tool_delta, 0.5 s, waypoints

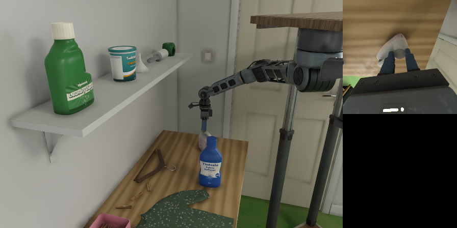R 193 728 1518, -1 100 -1, 10 1 99, 31. Camera 873, -1 39 92, 100 2 0

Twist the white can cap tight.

R499498514499499614470
